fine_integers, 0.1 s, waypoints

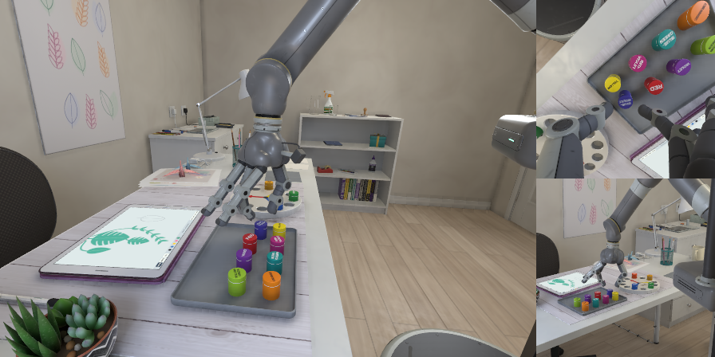R 599 252 80, 2 5 -100, 33 94 5, 41, tips 0 -33 175, 30 124 157, 0 32 178, -30 122 159. Base. Camera 323 730 323, 46 -84 -30, -87 -49 3
59949,25150,7994,5235,30898,819,4142,0,-3321,17540,3034,12439,15688,0,3151,17776,-3034,12238,15911,0,0,0

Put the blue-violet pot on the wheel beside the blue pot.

59885,25312,7831,5147,30900,884,4043,0,-3306,17530,3034,12357,15776,0,3161,17770,-3034,12562,15591,79,0,1
